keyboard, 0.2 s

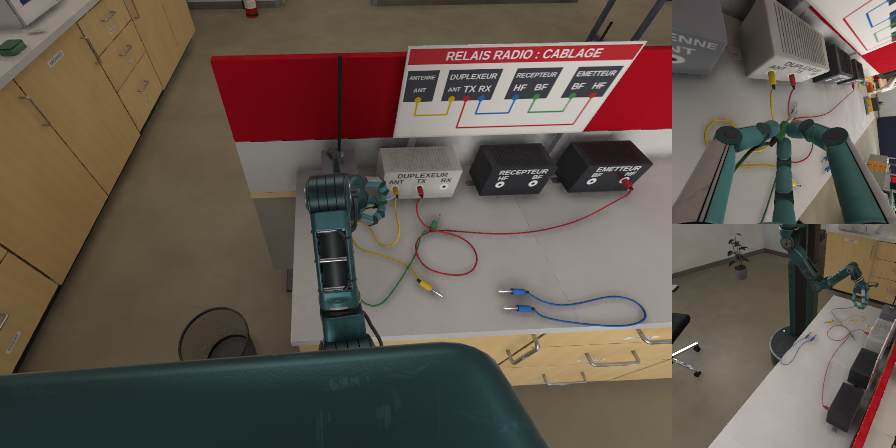R 94 532 478, 68 60 42, 71 -40 -58, 11, tips 0 -15 152, 10 6 150, -13 8 152. Base. Head 86 52. Camera 653, 0 79 61, 100 0 0

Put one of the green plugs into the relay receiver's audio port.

> f10 e12 x11
